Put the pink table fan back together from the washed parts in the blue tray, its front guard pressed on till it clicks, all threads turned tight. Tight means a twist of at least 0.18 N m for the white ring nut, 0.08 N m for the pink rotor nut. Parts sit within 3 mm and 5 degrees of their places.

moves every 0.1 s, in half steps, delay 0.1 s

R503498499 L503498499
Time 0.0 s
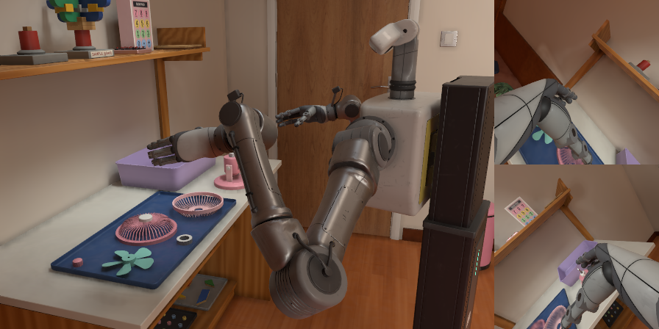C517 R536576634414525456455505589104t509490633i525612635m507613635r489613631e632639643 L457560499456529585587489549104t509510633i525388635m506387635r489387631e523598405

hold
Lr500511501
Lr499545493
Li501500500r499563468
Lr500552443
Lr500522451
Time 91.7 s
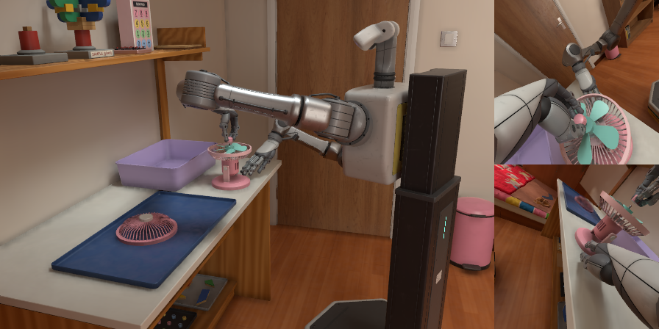C517 R518644683496600497426495433039t530605601i529655604m504666609r481657605e613630699 L482596656500600499445499416017t515468634i526434635m507435635r489453560e468536553

Rm500489511 L501500498t501483495
Lt501483495
Lt501483495
Rm500488512 Lt501483495
Lt501483495
Lt501483495
Lt501483495
Lt501483495
Lt501483495
Rm500488513 L499500497t501483495
Lt501483495
Lt501483495
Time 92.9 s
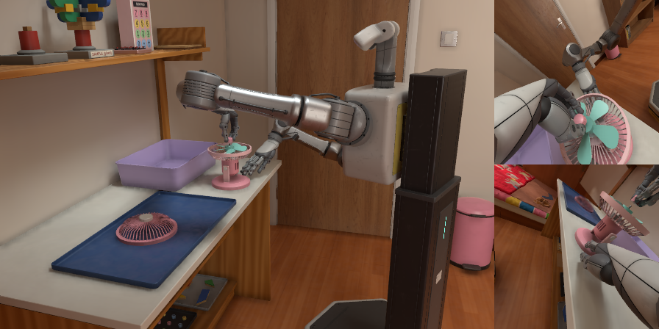C517 R518644683495600497426495433039t530605601i529655604m505666610r481657605e613630699 L481596656500600499445499416017t515468634i526434635m507435635r489453560e468536552

Rm500489511 Lt501483495
Lt501483495
Lt501483495
Lt501483495
L501502498t501483495
L501508498499500497500t501483495
L500514500t501483495
Rm500489510 L500516500500500500500t501483495
L501512498t501483495
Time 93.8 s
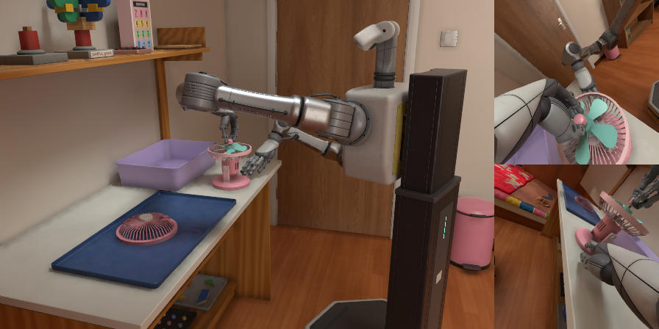C517 R518644683495600497426495433039t530605601i529655604m505666610r481657605e613630699 L481599656501600499445499416017t515468634i526434635m507435635r489453560e467538553

L503506499t501483495
Rm500489511 Lt501483495
Rm500488512 Lt501483495
Lt501483495
Lt501483495
Lt501483495
Lt501483495
Rm500488513 Lt501483495
L501500498500504500500t501484495
L500502500502526497500t501485496i499506498
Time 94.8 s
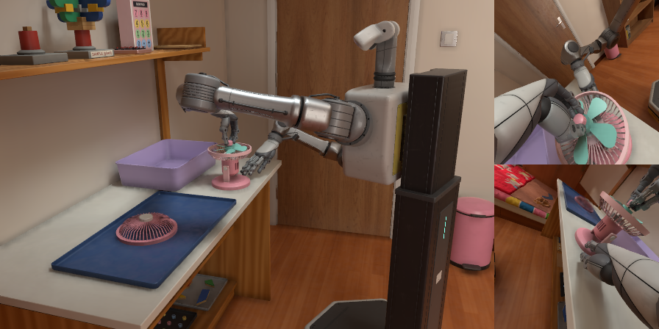C517 R518644683495600497426495433039t530605601i529655604m505666610r481657605e613630699 L481599656500600499444499417017t516468634i526434635m507435635r489453560e467538553

Rm501489511 L500502500503552492500t501486496m499508496
Rm501488512 L498502499502582494500t501487496i499505498
L500502500499606497500t501487497m499507497
Rm500488511 L502502501500616500500t500488497
L502500501499618502500t500489497
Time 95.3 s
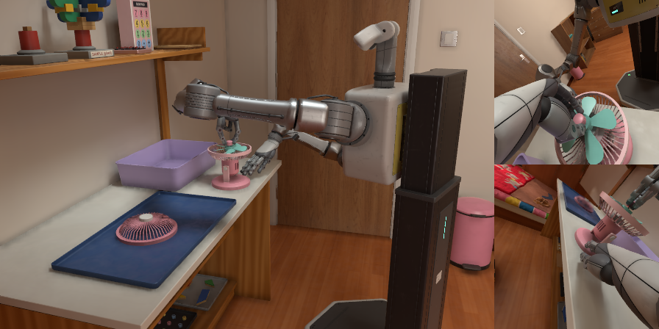C517 R518644683495600497426495433039t530605601i529655604m505666610r481657605e613630699 L481600656503600499403503477017t516468634i526434635m506435635r489453560e468547571

Rm500489510 L503500499499620502500t500489497
L503500499497620501500t500489497e546486617
Rm500489511 L503500499497618501500t500489497i499505499e554450608
Rm500488512 L504500501498618503500t500489497e565414593
L503498499499618504500t500489497e567404575
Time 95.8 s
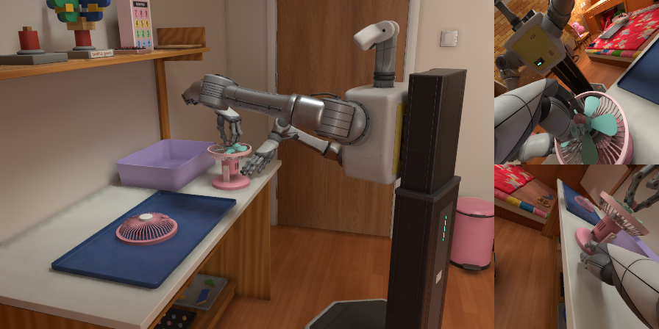C517 R518644683496600497426495433039t530605601i529655604m505666609r481657605e613630699 L481600656501600497432502574017t516468634i526434635m506436635r489453560e479538597

L501498498499620502500t500489497e565410557
L501498498499620502500t500489497e553426536
L501498498499618502500t500489497
L499498497499618502500t500489498m501506498
L498498499499618502500t500489497e513444477
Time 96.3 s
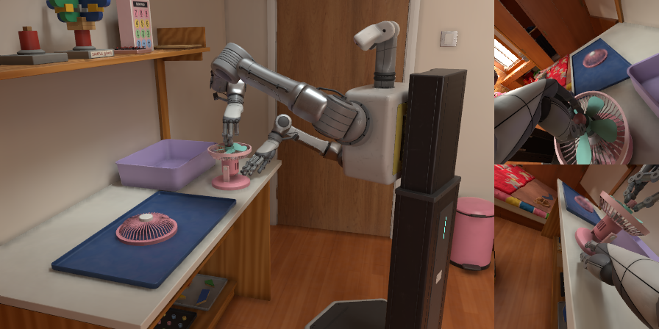C517 R518644683496600497426495433039t530605601i529655604m505666609r481657605e613630699 L481600656497600499531502595017t516468634i526434635m506435635r489453560e490519602

L500500500502618501500t500489497
Rm500488513 L500500500500618500500t500489497
L498500499500618500500t500489497
Rm501487513 L500500500500618500500t500489497
L500500500503618499500t500489497
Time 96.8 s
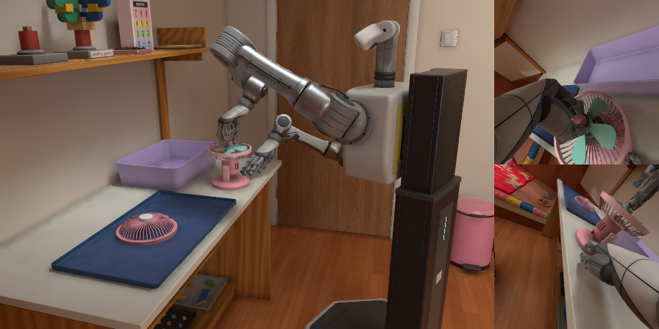C517 R518644683496600497426495433039t530605601i529655604m504666610r481657605e613630699 L481600656497600501598503519017t516468634i526434635m507435635r489453560e487508587

L500500500503618499500t500489497
Rm501488511 L501500498501616498500t500489497
L501500498500612500500t500489497
L501500498501596498500t500489497
L501500498503572499500t500489497e480526438
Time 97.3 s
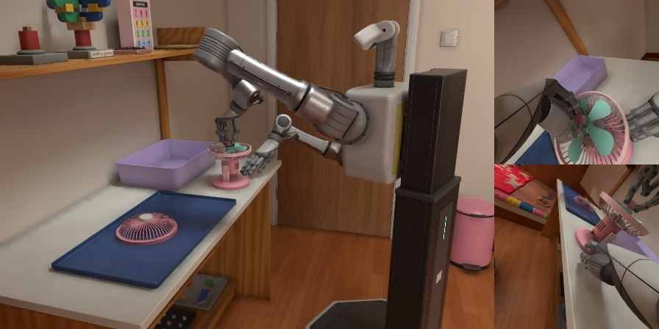C517 R518644683495600497426495433039t530605601i529655604m505665610r481657605e613630699 L481600656500600503568502427017t516468634i526434635m507435635r489453560e477512560

L502500501503540499500t500489497
L502498501501514498500t500489497
Lt500489497
Lt500489497
Rm500489512 Lt500492498i499504499m500505498
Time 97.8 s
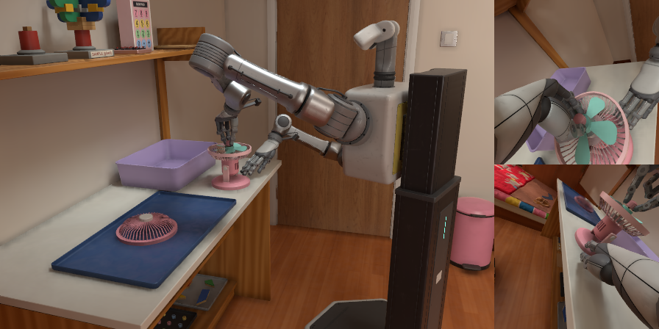C517 R518644683496600497426495433039t530605601i529655604m505665610r481657605e613630699 L481600656500600504554503416017t516468634i526434635m507435635r489453560e476513555

L503498499500502500500t500497499i500501499m500502499
L503498499500504500500t500501500i500499500m500499500
Rm500490510 L503498499498500499500
L501498498498490499500i500499500m500499500
L501498498500470500500t500501500i500499500m500499500
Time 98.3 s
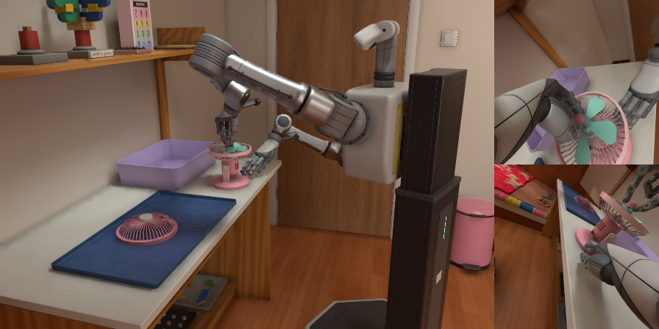C517 R518644683495600497426495433039t530605601i529655604m505666610r481657605e613630699 L481600656501600503555502417021t515470634i526433635m507433635r489453560e476513556

Rm500489511 L503500499500446500500t500503500i500497500m500497500
L502500501500418500500t499505500i499493500m500493500r500501503
Rm500489511 L500498500497396501500t500503500i499494500r500501506e536474607
L500498500497384501500t500501500i500497500m500497500r500501506
L502498501496380502500t500499500r500501506
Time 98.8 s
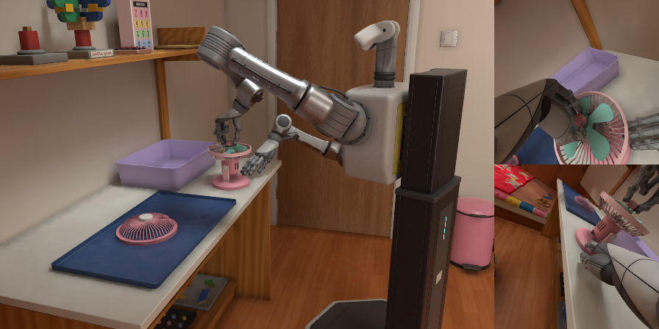C517 R518644683496600497426495433039t530605601i529655604m505666610r481657605e613630699 L481599656500600503597501476032t515474634i526426635m507426636r489455566e483508575

L501500498496380502500r500502505
Rm500488511 L501500498497382501500t500499500e531524599
L499500497497382501500r500501502
L501498498497382501500i499500500
Rm500488512 L501500498498382499500
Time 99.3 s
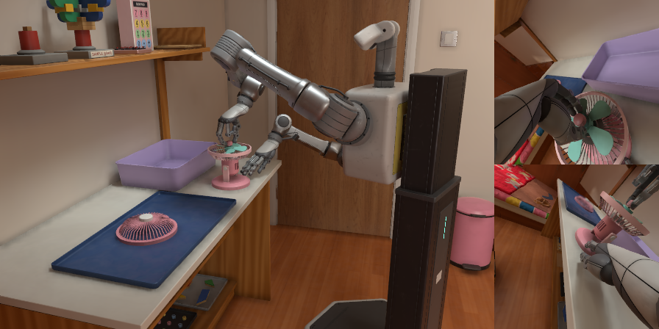C517 R518644683496600497426495433039t530605601i529655604m505666609r481657605e613630699 L481599656498600500568501573030t515473634i526426635m507426636r489457571e489514598

Rm500487512 L499502497500380500500
Rm500487513 L499500497500380500500e491556528
L499500497499382497500
Rm500486513 L499500497501382498500
Rm500487513 L498500496501382498500
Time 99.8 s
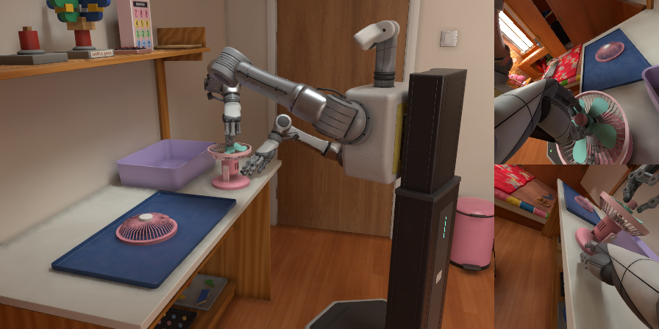C517 R518644683496600497426495433039t530605601i529655604m505666609r481657605e613630699 L482599656499600499469501595030t515473634i525426635m507426636r489457571e485527602

L499500497501382498500e464534461
L499500497501382498500
L499500497501382498500
L498498496503382499500
L498498496503380499500e465486396
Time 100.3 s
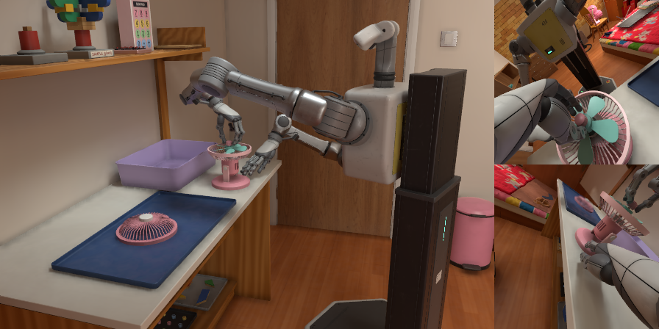C517 R518644683496600497426495433039t530605601i529655604m505666610r481657605e613630699 L481599656499600499400499510030t515473634i525426635m507426636r489457571e475531585

L499498497503380499500
L499498497503380499500
L499498497503384499500e494464399
L499496497504402498500
L501496498504426498500
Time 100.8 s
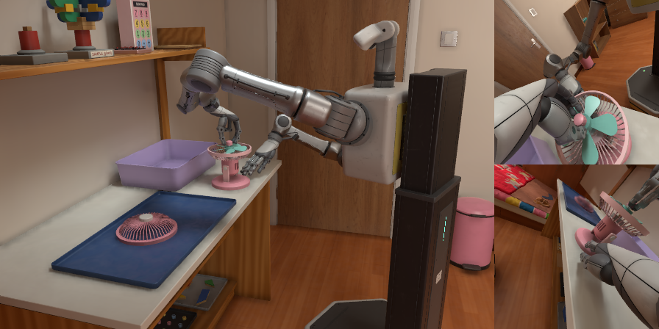C517 R518644683496600497426495433039t530605601i529655604m504665610r481657605e613630699 L481599656500600499436499424030t515473634i525426635m507426636r489457571e473522560

L500498500503458499500
hold
Rm500488512
L501500498
hold
hold
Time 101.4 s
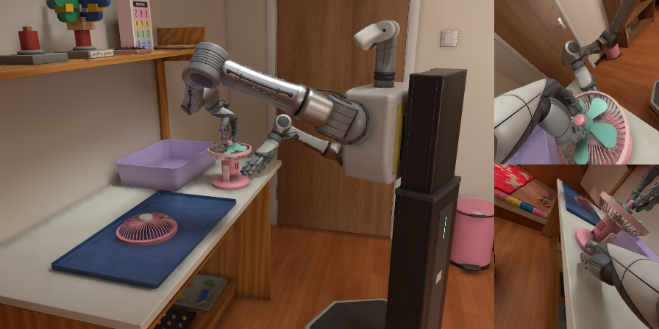C517 R518644683495600497426495433039t530605601i529655604m505666610r481657605e613630699 L481599656500600500445500416030t515473634i525426635m507426636r489457571e473519556

Lt500498500i500502500m500502500
Lt501495500i500505500m500506500
Li500505500
Rm500488512 Lt501496500i500505500m500506500
Lt500501500i500505500m500506500
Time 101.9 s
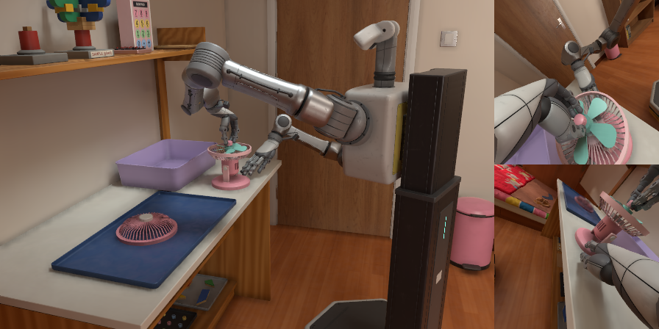C517 R518644683495600497426495433039t530605601i529655604m505666610r481657605e613630699 L481599656500600500445500416021t515469634i525432636m507432636r489457571e473519556

Li500505500m500501500
Lt500498500i500501500m499502499
Lt501492498i500501499m499504498r500500499
Lt501489498i500503499m500505498r500500497
Lt501490498m500505498
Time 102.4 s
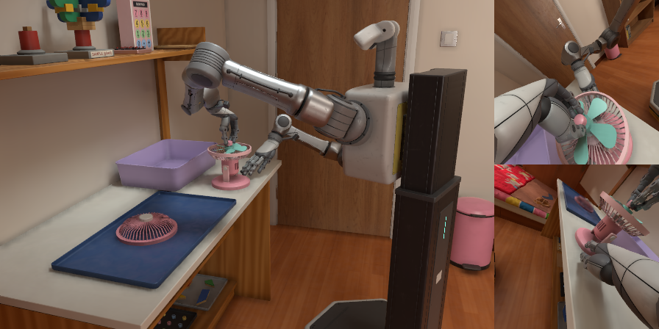C517 R518644683496600497426495433039t530605601i529655604m505666610r481657605e613630699 L481599656500600500445500416019t515468634i526434636m507433636r489457570e473519556

L500500500500504500500t501491498i499504499r500500497
L500500500500526500500t501492498m500506498r500500497
L500500500500552500500t501492498r500500497
Rm501488512 L500502500500582500500t501491498r500500497
L500502500500604500500t501490497i499505498r500499497e500540592
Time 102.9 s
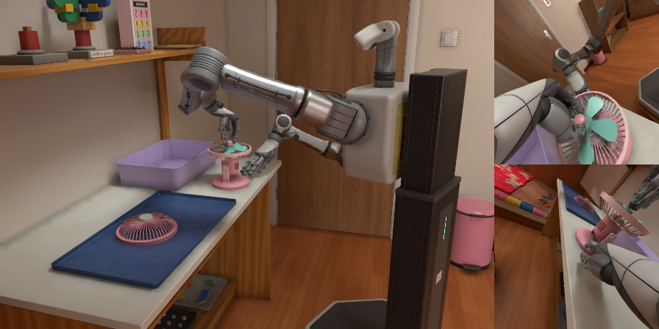C517 R518644683496600497426495433039t530605601i529655604m505666610r481657605e613630699 L481599656500600500420500440018t515468634i525434636m507433636r489457565e472525563

L500500500500616500500t501489497m499507497r500499497
L502500501499618502500t501488497
L502500501497618501500t501489497i499506498r500499498
L502500501497618501500t501489497
L502500501499618502500t501489497r500499499e543506600
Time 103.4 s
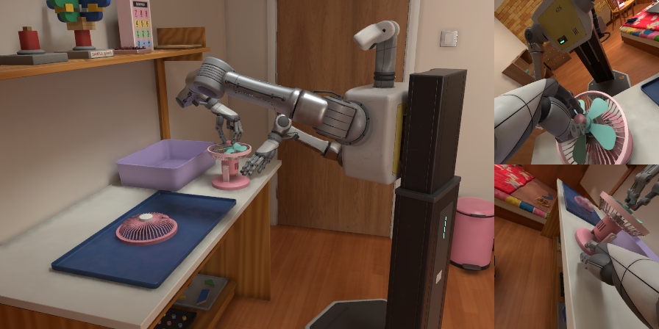C517 R518644683496600497426495433039t530605601i529655604m505666610r481657605e613630699 L481599656500600501408500540018t516468634i525434635m506433636r489455561e477532589

L502500501499618502500t500489497r500498499
L503500499498618503500t500489497
L503500499498618503500t500489497e541470550
L503500499499618502500t500489497
L503500499499618502500t500489497
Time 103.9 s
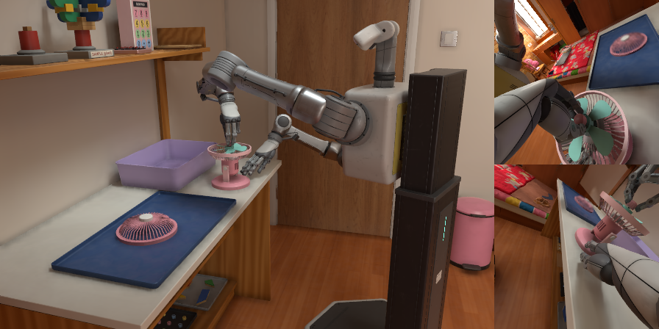C517 R518644683496600497426495433039t530605601i529655604m505666610r481657605e613630699 L481599656501600501489499599018t516468634i525434635m506434636r489453560e486525602

L503500499499618502500t500489497
Rm500487512 L503500499499620502500t500489497e514448483
L501500498499620502500t500489497
L501500498502618501500t500489497
L501500498502618501500t500489497
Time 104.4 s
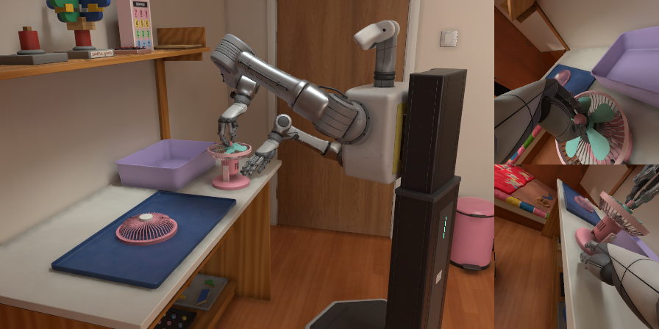C517 R518644683496600497426495433039t530605601i529655604m505666610r481657605e613630699 L481599656500600500587500549018t516467634i525434635m506433636r489453560e488513594

L501500498502618501500t500489497
L501500498500620500500t500489497e474482411
L501500498500620500500t499489497
L501500498501618498500t499489497
L501500498503614499500t499489497e463524392
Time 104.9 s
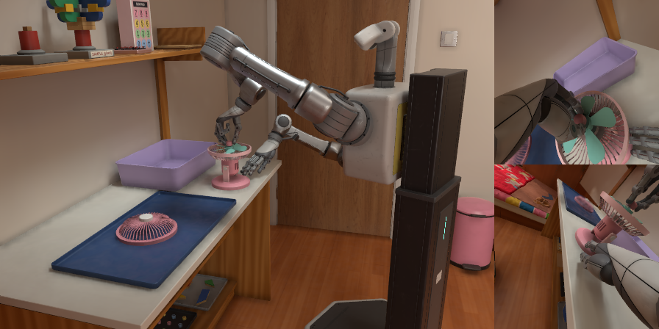C517 R518644683496600497426495433039t530605601i529655604m505666610r481657605e613630699 L481599656500600499590499457018t516468634i525434635m506433636r489453560e480510571

L501500498503598499500t499489497
L501500498503574499500t499489497
Rm500487513 L500500500503542499500t499489497
Lt499489497
Rm500488513 L501500498t499488497
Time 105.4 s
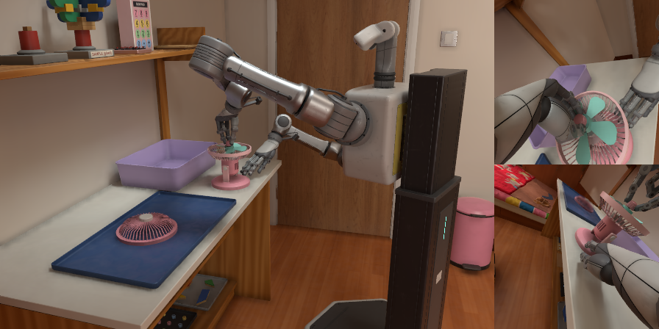C517 R518644683496600497426495433039t530605601i529655604m505666610r481657605e613630699 L481599656499600499555500416018t515468634i525435635m506434635r489453560e476515557

Lt499488497i499505499
L501500498501500498500t499492498i500503499m500504498
Rm500489511 Lt498492498
Rm500488511 L501500498501502498500t499496499i500502499m500502499
L501500498500506500500t500499500i499500500m500501500
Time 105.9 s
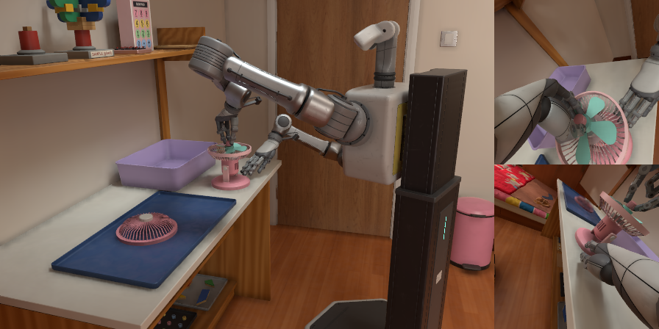C517 R518644683495600497426495433039t530605601i529655604m505666610r481657605e613630699 L481599656500600500554500416019t515468634i526434635m506433636r489453560e476515556

L500500500500502500500t500501500m500501500
Rm500487512 L500500500500496500500i500499500m500499500
L501500498500480500500t500501500i500499500
L501500498500460500500t500501500m500499500e513480538
L503500499500434500500t499504500i500496500m500496500
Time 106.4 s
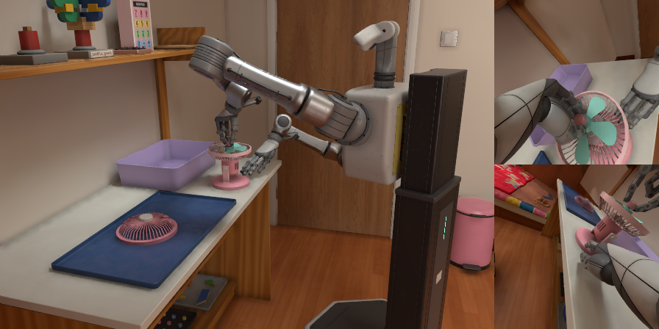C517 R518644683496600497426495433039t530605601i529655604m505665610r481657605e613630699 L481599656501600500565500424022t515470634i525432635m506431636r489453560e477513559

L502498501499406502500i500495500
Rm500487512 L502498501499388502500t500502500e535480611
L502498501499382502500t500499500m500497500r500502504
Rm500487513 L503500499499382502500t500499500i500499500r500501505
L503498499497382501500r500501506e535516601
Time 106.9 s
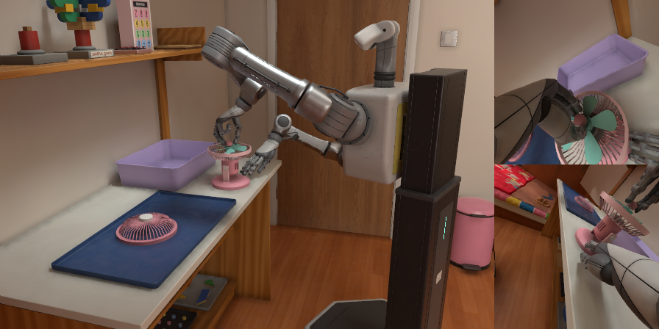C517 R518644683496600497426495433039t530605601i529655604m505666610r481657605e613630699 L481599656501600501600499508030t515473634i525427635m506426636r489454564e484510583

L503498499497382501500r500501506
Rm500487513 L502498501497382501500
L501500498497382501500r500502504
L501502498500382500500
L501502498500382500500e495556535
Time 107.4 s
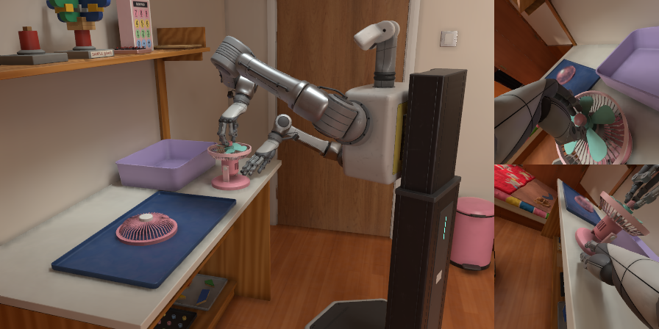C517 R518644683496600497426495433039t530605601i529655604m505666610r481657605e613630699 L481599656500600500541500591030t515473634i525427635m506426636r489457571e488519600

L499500497498382499500
L499500497501382498500
L499502497501382498500
L499500497501382498500e467538470
L498500499501382498500
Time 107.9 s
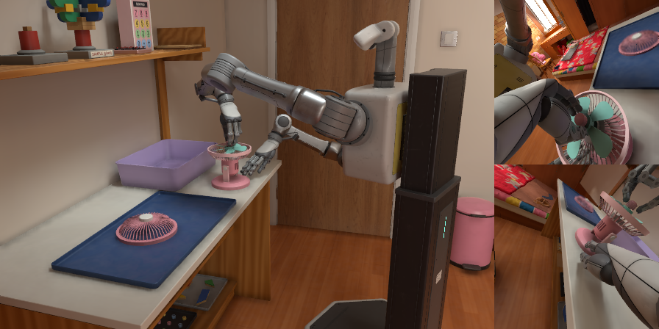C517 R518644683496600497426495433039t530605601i529655604m505666610r481657605e613630699 L481599656499600500441500580030t515473634i525427635m506426636r489457571e482530599

L499498497501382498500
L499500497501382498500
L499498497503382499500e464492405
L501498498503382499500
L501496498504382498500
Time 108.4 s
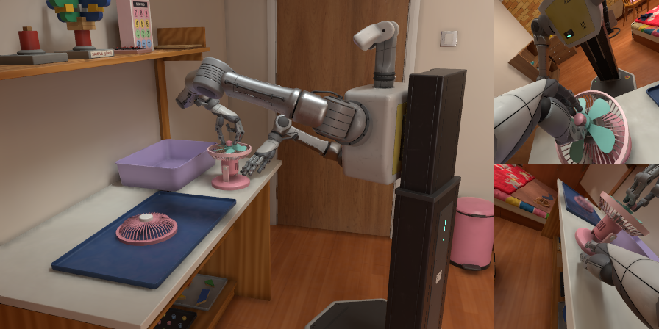C517 R518644683496600497426495433039t530605601i529655604m505666610r481657605e613630699 L481599656499600498401499488030t515473634i525427635m506426636r489457571e473529577

L500498500504380498500e488470394
L500498500503392499500
L501496498503412499500
L501498498504442501500
L500498500504474501500
